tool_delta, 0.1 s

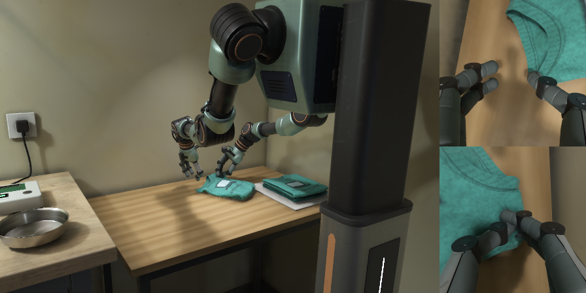R 4 484 1449, -57 82 9, -47 -42 77, 0, tips 0 -2 144, 12 -6 143, -12 7 148. L -104 458 1356, 13 92 37, 69 18 -70, 34, tips 0 26 145, 12 -25 147, -12 -25 147. Base. Camera 520, 0 24 97, 100 -1 0

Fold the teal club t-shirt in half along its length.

R500500500t500511495i500496498m500486494 L504511497495494489500t500500500i500500501m500500500 B500500500
